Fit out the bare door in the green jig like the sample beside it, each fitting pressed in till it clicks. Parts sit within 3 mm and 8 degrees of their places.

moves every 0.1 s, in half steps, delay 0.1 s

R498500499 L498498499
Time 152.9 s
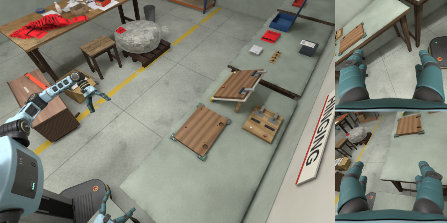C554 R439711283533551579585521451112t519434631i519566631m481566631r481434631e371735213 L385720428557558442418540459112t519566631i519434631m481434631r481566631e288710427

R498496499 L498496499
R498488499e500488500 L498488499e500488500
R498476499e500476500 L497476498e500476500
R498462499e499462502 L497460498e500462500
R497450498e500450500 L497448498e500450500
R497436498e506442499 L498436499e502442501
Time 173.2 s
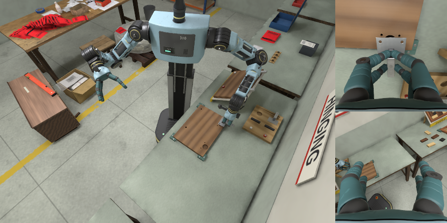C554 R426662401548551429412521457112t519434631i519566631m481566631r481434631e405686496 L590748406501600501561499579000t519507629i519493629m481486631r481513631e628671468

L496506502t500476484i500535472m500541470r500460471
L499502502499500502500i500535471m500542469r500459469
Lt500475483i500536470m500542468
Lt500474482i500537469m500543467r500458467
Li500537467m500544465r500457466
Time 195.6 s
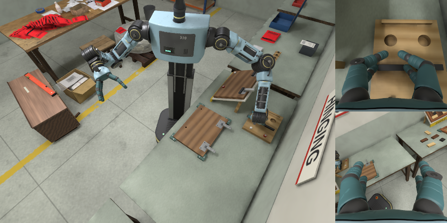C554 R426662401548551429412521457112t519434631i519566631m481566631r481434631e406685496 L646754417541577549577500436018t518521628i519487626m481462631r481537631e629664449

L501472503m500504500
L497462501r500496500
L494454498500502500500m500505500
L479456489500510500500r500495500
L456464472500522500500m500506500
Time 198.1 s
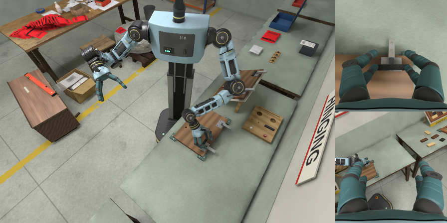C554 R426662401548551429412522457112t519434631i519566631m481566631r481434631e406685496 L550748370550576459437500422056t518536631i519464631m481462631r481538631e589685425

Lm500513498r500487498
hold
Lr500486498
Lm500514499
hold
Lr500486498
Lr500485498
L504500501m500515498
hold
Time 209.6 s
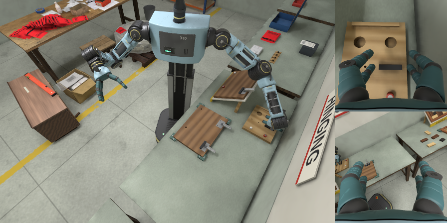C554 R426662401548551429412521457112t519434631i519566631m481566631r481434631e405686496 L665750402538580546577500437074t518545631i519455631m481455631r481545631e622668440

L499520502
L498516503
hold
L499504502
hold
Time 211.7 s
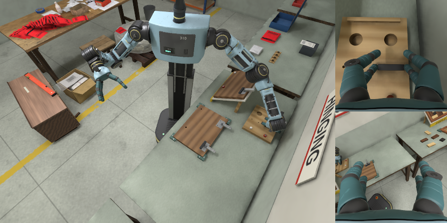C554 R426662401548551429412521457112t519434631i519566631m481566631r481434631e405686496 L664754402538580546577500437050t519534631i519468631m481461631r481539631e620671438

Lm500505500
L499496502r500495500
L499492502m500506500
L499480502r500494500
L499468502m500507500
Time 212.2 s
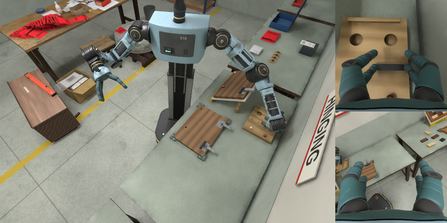C554 R426662401548551429412521457112t519434631i519566631m481566631r481434631e405686496 L664753402538580546577500437055t519536631i519464631m481462631r481538631e620670438

L496458502500502500500r500493499
L488454500500506500500
L466458490500518500500m500508500
L437468480500532500500r500493499
L399480472500552500500m500509499r500492499
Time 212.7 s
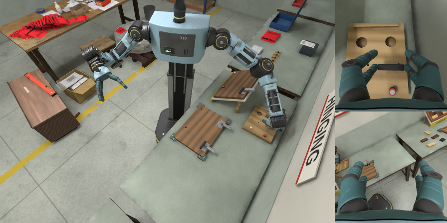C554 R426662401548551429412521457112t519434631i519566631m481566631r481434631e405686496 L662746400541580544574499432055t519536631i519464631m481462631r481538631e625666442

L368490472500568500500
L345496478502582501500m500509499r500491499
L334498487501588503500m500509499
L330500501501592503500
L328500515501592503500m500510499r500490499
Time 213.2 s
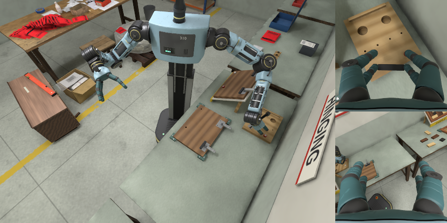C554 R426662401548551429412521457112t519434631i519566631m481566631r481434631e405686496 L632744394559580515525499403055t519536631i519464631m481462631r481538631e629661446

L330500530501594503500
L333500544502594501500r500489500
L338500559500592500500m500511498r500489499
L347502570499588502500
L369506570499576502500r500488499
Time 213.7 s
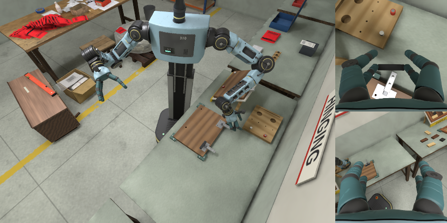C554 R426662401548551429412521457112t519434631i519566631m481566631r481434631e405686496 L602744401557579480467500405055t519536631i519464631m481462631r481538631e628664447

L395512563501560503500m500511499
L430518545501540503500m500512499
L460520529500524500500r500487499
L483518515
L493512507500504500500m500513499
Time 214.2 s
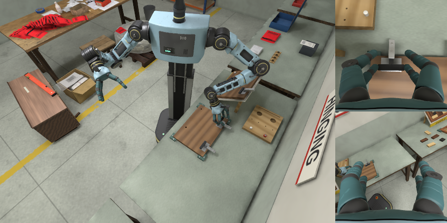C554 R426662401548551429413522457112t519434631i519566631m481566631r481434631e405686496 L584747410547580462437500422055t519536631i519464631m481462631r481538631e625671449

L498508503r500486499
hold
Lm500514499r500486498
Lr500486498
hold
Lm500515498r500485498
hold
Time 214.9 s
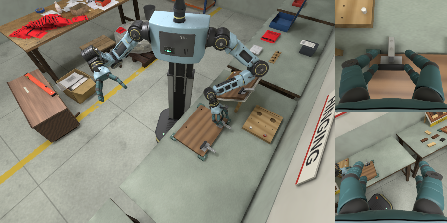C554 R426662401548551429412521457112t519434631i519566631m481566631r481434631e405686496 L584749410546580462437500423055t519536631i519464631m481462631r481537631e625672450

Lm500516498
L503500502
hold
Lm500517498
Lr500484497
hold
hold
Lm500518497
Lr500483497
hold
Lm500519497
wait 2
L499502502r500482497
L499504502
L498508503m500520497
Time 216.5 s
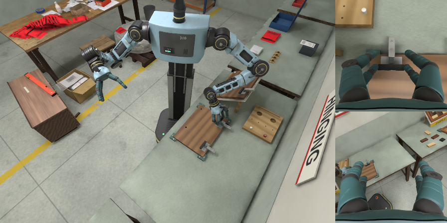C554 R426662401548551429412521457112t519434631i519566631m481566631r481434631e405686496 L584749410546580462437500423055t519536631i519464631m481463631r481537631e625672450

L498510503
L499510502m500520496r500481497
L499508502
L499508502m500521496
L501510503
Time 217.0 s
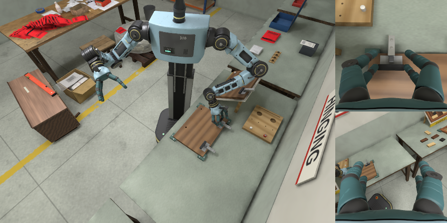C554 R426662401548551429412521457112t519434631i519566631m481566631r481434631e405686496 L584751410546580462437500423055t519536631i519464631m481463631r481537631e624673450

L501514503r500480497
L502514501
L502512501m500521496
Lr500479497
Lm500522496
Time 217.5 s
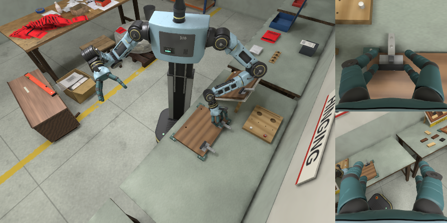C554 R426662401548551429412521457112t519434631i519566631m481566631r481434631e405686496 L584753410546580462437500423055t519536631i519464631m481463631r481537631e623674450

hold
hold
Lt500512500i500487500m500509500r500491500
L501496503t500513500m500506500r500494501
L502488501m500504501r500496501
L502482501m500502501r500498501
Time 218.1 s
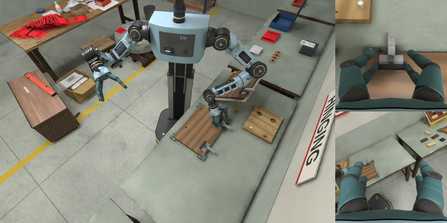C554 R426662401548551429412521457112t519434631i519566631m481566631r481434631e405686496 L584753410546580462437500423072t519545632i519456631m481462631r481538632e623674450

L503482499m500500501r500499500
L502486501m500498500r500501500
Li500499500m500497500r500503500
Lm500495499r500505499
Lm500493499r500507499
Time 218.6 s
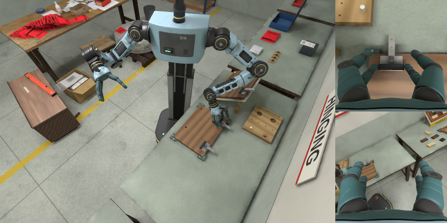C554 R426662401548551429413521457112t519434631i519566631m481566631r481434631e405686496 L584751410546580462437500423081t519549631i519452631m481460632r481541632e624673450

Lm500493499r500507499
Lm500494499
Lr500504500
L502496501t500489500i500512500m500512500r500489500
L502494501r500489500
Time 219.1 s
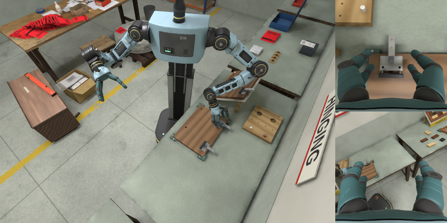C554 R426662401548551429412521457112t519434631i519566631m481566631r481434631e405686496 L584751410546580462437500423081t519549631i519451631m481452631r481548631e624673450

L502494501t500489500i500512500m500512500r500489500
Lt500489500i500512500m500512500r500489500
L499500502t500488500i500512500m500512500r500488500
L499506502t500489500i500511500m500510500r500488500
L501510503t500489497i500516496m500516496r500484496
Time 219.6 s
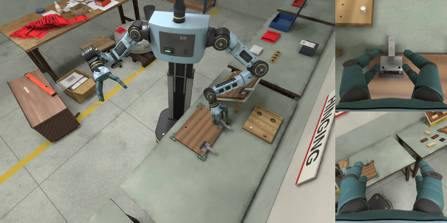C554 R426662401548551429412521457112t519434631i519566631m481566631r481434631e405686496 L584750410546580462437500423043t519529631i519470631m481471631r481530632e624673450

L502514501t500497500i500504500m500503500r500496500
L501516503t500488497i500516495m500517495r500483495
L501518503t500502501i500497501m500496501r500503501
L501518503m500495501
L499516502
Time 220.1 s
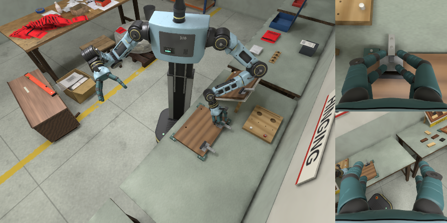C554 R426662401548551429412521457112t519434631i519566631m481566631r481434631e405686496 L584753410546580462437500423019t519518630i519483629m481484629r481516629e624674450

L500512500
Li500498501
L502506501r500503501
Lm500498501
Lr500504501
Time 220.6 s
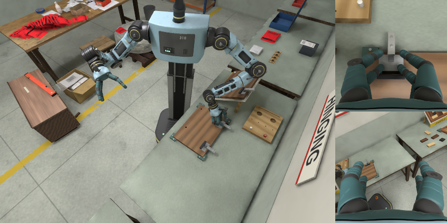C554 R426662401548551429413522457112t519434631i519566631m481566631r481434631e405686496 L583754410546580462437500423033t519525631i519476631m481477630r481522630e623675450

hold
Lt500506500i500494500m500491501r500511501
L503504502t500518500i500482500m500476501r500526500
L503500502t500520500i500479500m500468499r500533499
L503492502t500515500m500464499r500537498
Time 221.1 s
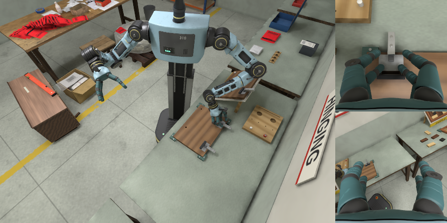C554 R426662401548551429413522457112t519434631i519566631m481566631r481434631e405686496 L583754410546580462437500423053t519535631i519466632m481477630r481524630e623675450

L502484501m500460497r500541497
L503476502498500499500m500479498r500512499
L499470504496500495500m500502500r500494501
L493474507489500488500m500511502r500487502
L487480513482500476500m500511502
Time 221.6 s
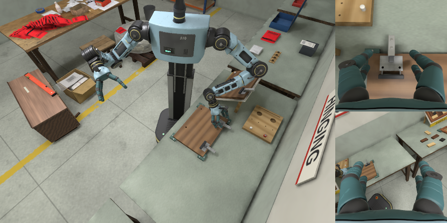C554 R426662401548551429412521457112t519434631i519566631m481566631r481434631e405686496 L584750411548578460437500423075t519546631i519454631m481447630r481552630e624674450

L478488519471500464500m500507501
L473492523463500454500
L469496525461500453500e424586529
L470498524463500457500e428582563
L480498520473500468500e445562569
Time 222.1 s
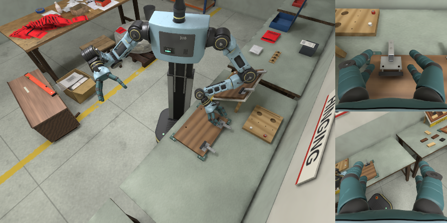C554 R426662401548551429412521457112t519434631i519566631m481566631r481434631e405686496 L580748413565555447436500423076t519546631i519454631m481453631r481547631e615685452

L489498517483500479500e464538555
Le482518531
hold
hold
hold
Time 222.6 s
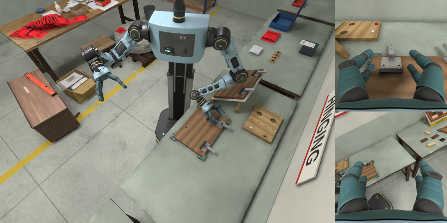C554 R426662401548551429413522457112t519434631i519566631m481566631r481434631e406685496 L577748415570541442436500423076t519546631i519454631m481454631r481547631e607693461

hold
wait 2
L502502501
L502506501498498499500
L502510501
L503518502
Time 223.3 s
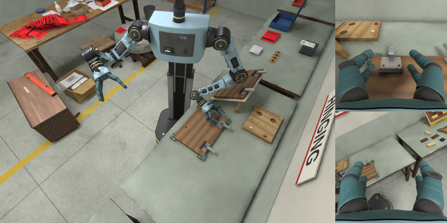C554 R426662401548551429413522457112t519434631i519566631m481566631r481434631e406685496 L578748415571541442437500423076t519546631i519454631m481454631r481547631e607694461

L503524502
L503526502
L502524501
L499516502
L499510502
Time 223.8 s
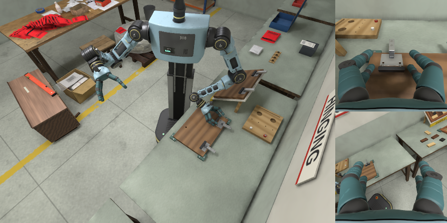C554 R426662401548551429413521457112t519434631i519566631m481566631r481434631e406685496 L578753415571540442437500422076t519546631i519454631m481454631r481547631e605695462

hold
L502502501
hold
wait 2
Lm500508500r500492500
Lm500521500r500480500
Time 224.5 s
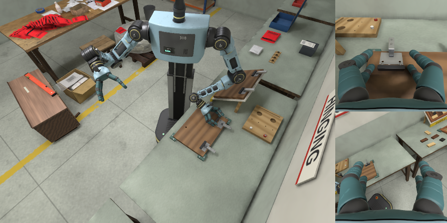C554 R426662401548551429413522457112t519434631i519566631m481566631r481434631e406685496 L578754415571540442437500422076t519546631i519454631m481454631r481546631e604695462

Lm500520500r500480500
Lm500519500r500482500
Lm500521498r500480499
Lm500522497r500480498
Lm500521496
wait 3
L503496502
L503486502502500501500
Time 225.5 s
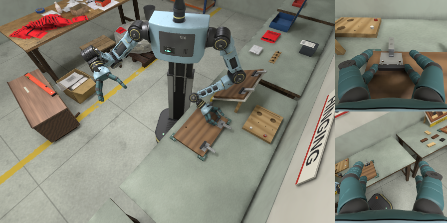C554 R426662401548551429413522457112t519434631i519566631m481566631r481434631e406685496 L578754415571540442437500422076t519546631i519454631m481463633r481538632e604695462

L503476502502500504500
L503464499508500510500
L506458499516500520500
L508456495526500534500
L512460493537500546500
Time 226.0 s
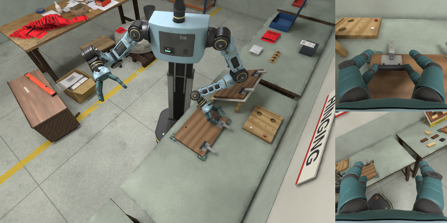C554 R426662401548551429413522457112t519434631i519566631m481566631r481434631e406685496 L578749415569546444437500422076t519546631i519454631m481463633r481538632e608692461

L513470492547500557500
L514480490551500564500
L513490492553498568500
L511498490552494570500
L508502491550482570500
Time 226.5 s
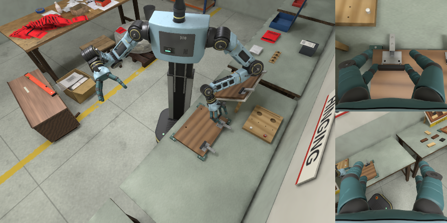C554 R426662401548551429413522457112t519434631i519566631m481566631r481434631e406686496 L580745414544583465437501422076t519546631i519454631m481463632r481538632e624676458

L507502490545468567500
L505502492533446560500
L505500492522428547500
L503500495511414534500
L501500498504406519500
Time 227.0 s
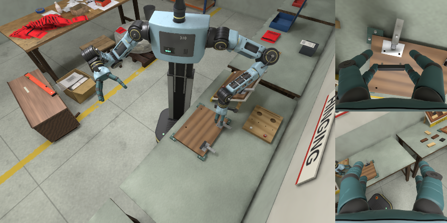C554 R426662401548551429413521457112t519434631i519566631m481566631r481434631e406686496 L581746413505600497464499407076t519546631i519454631m481463632r481538632e633654453

L501500503502404508500e502502508
L499502504501404503500
L498500506500404500500
L496500507500402500500
L495500508500402500500
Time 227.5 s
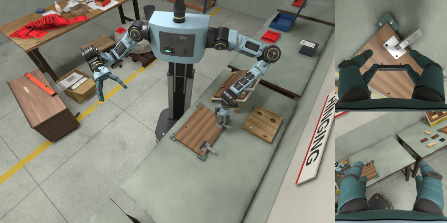C554 R426662401548551429412521457112t519434631i519566631m481566631r481434631e405686496 L581746413500600500530500404076t519546631i519454631m481463632r481538632e634655455

L495500508500402500500
L493500510500404500500
L492498509500404500500e495528523
L492498509500404500500e493534529
L493500507500402500500
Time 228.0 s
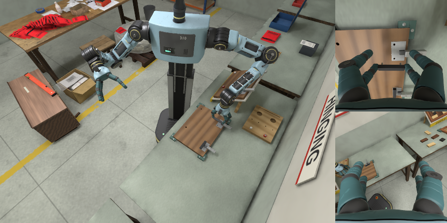C554 R426662401548551429412521457112t519434631i519566631m481566631r481434631e405686496 L579746414500600500579500439076t519546631i519454631m481463632r481538632e633658457

L493502507497402501500
L494502506494402501500
L494506506488404500500
L494510506479404499500
L495514508471404493500e469560566
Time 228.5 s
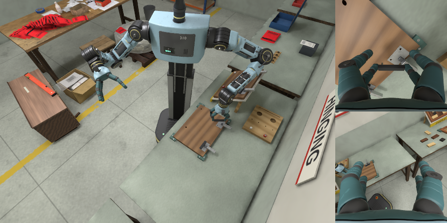C554 R426662401548551429413521457112t519434631i519566631m481566631r481434631e406685496 L578747415501600497600499509076t519546631i519454631m481463632r481538632e631667466

L496518507465404487500
L497520505463410480500
L496520502465418477500
L496516502469436478500
L496512502474454481500
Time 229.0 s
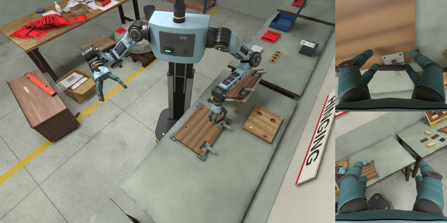C554 R426662401548551429412521457112t519434631i519566631m481566631r481434631e405686496 L578751416517597481578499562076t519546631i519454631m481463632r481538632e623679476

L498508503484474485500
L499506502489486491500
hold
hold
L502500501
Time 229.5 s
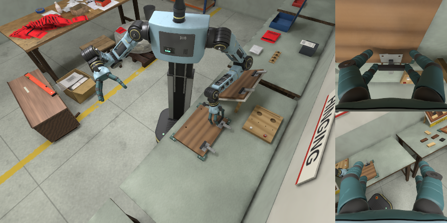C554 R426662401548551429412521457112t519434631i519566631m481566631r481434631e405686496 L577752416531592475563500577076t519546631i519454631m481463632r481538632e616686479

hold
hold
Lt500515500i500493501
Lt500520498i500488499
Lt500526494i500481496
Lt500528488i500478493
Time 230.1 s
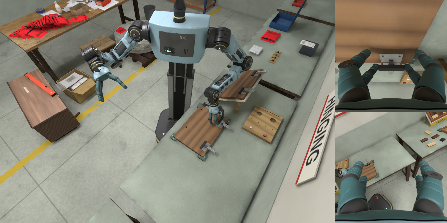C554 R426662401548551429413522457112t519434631i519566631m481566631r481434631e405686496 L577752416531592475563500577099t519561631i519446631m481463632r481538632e616686479

Lt500524488i500481494
Lt500518489i500486495
Li500490496
Li500491496
Li500492496
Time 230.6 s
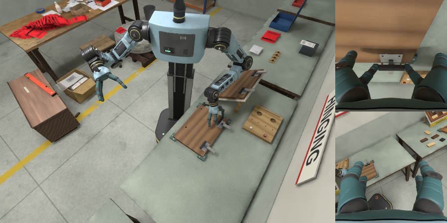C554 R426662401548551429413522457112t519434631i519566631m481566631r481434631e406686496 L577752416531592475563500577112t519591616i519423624m481463632r481538632e616686479

hold
hold
Li500494497
Li500494497
Li500494496
Li500495496
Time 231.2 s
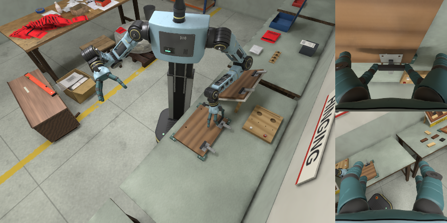C554 R426662401548551429413522457112t519434631i519566631m481566631r481434631e406686496 L577752416531592475563500577112t519592615i519413619m481463632r481538632e616686479

hold
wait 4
L501500503
L501502503
L499504502
L499508502
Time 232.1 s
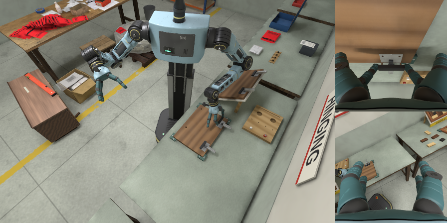C554 R426662401548551429413522457112t519434631i519566631m481566631r481434631e406686496 L577753416531592475563500577112t519592615i519408615m481463632r481538632e616686480

L499512502500498500500
L499514502
L499514502
L501514503
L501512503
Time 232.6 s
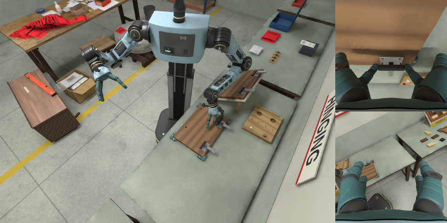C554 R426662401548551429413522457112t519434631i519566631m481566631r481434631e405686496 L577755416531592475563500578112t519592615i519408615m481463632r481538632e615687480

L501508503
hold
L502502501
hold
hold
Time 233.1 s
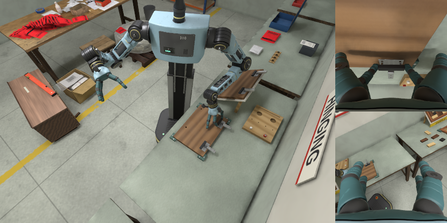C554 R426662401548551429413522457112t519434631i519566631m481566631r481434631e405686496 L577757416531592475563500578112t519592615i519408615m481463632r481538632e614687480

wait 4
L500502500
L500504500
L499508502
L501510503
L501510503
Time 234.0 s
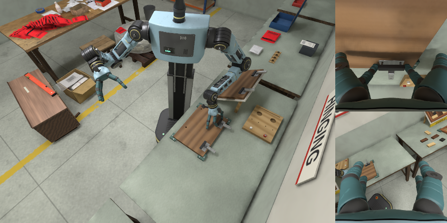C554 R426662401548551429413522457112t519434631i519566631m481566631r481434631e406686496 L577758415531592475563500578112t519592615i519408615m481463632r481538632e614688480

hold
L502504501
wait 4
L502502501
hold
hold
Lm500488500r500511500
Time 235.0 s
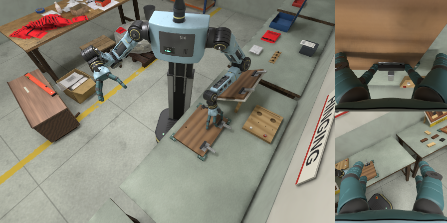C554 R426662401548551429413522457112t519434631i519566631m481566631r481434631e405686496 L577759415531592475563500578112t519592615i519408615m481464632r481538632e614688480

Lm500481499r500517499
Lm500477497r500521497
Lm500477495r500521496
Lm500495499r500503499
Lm500508501r500492501
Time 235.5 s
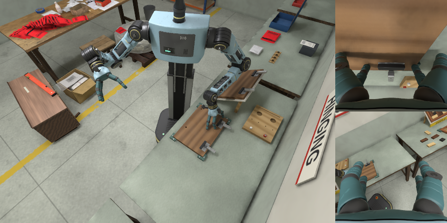C554 R426662401548551429413522457112t519434631i519566631m481566631r481434631e406686496 L577759415531592475563500578112t519592615i519408615m481439630r481559630e614688480

Lm500514502r500487501
Lm500511501
Lm500507500r500494500
hold
hold
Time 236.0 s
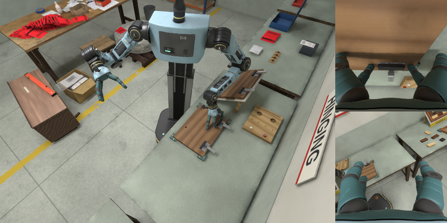C554 R426662401548551429413522457112t519434631i519566631m481566631r481434631e405686496 L577759415531592475563500578112t519592615i519408615m481453631r481546631e614688480

hold
L501486503t500472515i500538516m500511500r500489500
L501474503t500462516m500512500r500488500
L502472501m500512500r500489500
L503478502502500501500t500485504i500522505m500512500r500498500
L503482499506500506500t500503501i500515501m500511500r500503500
